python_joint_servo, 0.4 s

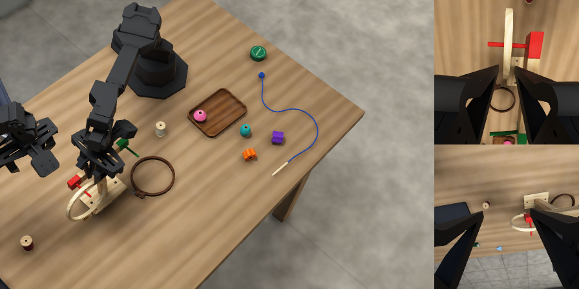R joints 60 27 39 3 114 59, 281 -66 289, -4 2 -100, -3 100 2, 66. L joints 53 24 62 4 81 149, 363 47 203, 8 -22 -97, -99 -13 -5, 22. Camera 1015 -270 1522, -35 40 -85, 64 76 10
right.servo_j([1.050, 0.464, 0.684, 0.053, 1.996, 1.037])
right.gripper.move(0.066)
left.servo_j([0.922, 0.413, 1.085, 0.069, 1.417, 2.609])
left.gripper.move(0.022)

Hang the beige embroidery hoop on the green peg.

left.servo_j([0.924, 0.413, 1.135, 0.066, 1.360, 2.609])
left.gripper.move(0.021)
